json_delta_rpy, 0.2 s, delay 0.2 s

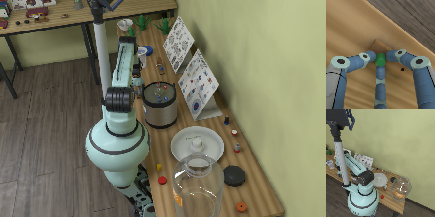R 123 579 35, 0 0 -100, -8 100 0, 22, tips 0 -18 147, 17 10 146, -17 10 147. Base. Camera 15 -1169 1460, 11 73 -67, 98 -21 -6

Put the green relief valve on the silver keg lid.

{"arm": {"grip": 0.00, "thumb": {"thumb_x": 0.0, "thumb_y": 2.9, "thumb_z": 0.1}, "index": {"index_x": -1.9, "index_y": -2.0, "index_z": 0.1}, "middle": {"middle_x": 2.9, "middle_y": -1.9, "middle_z": 0.2}}}
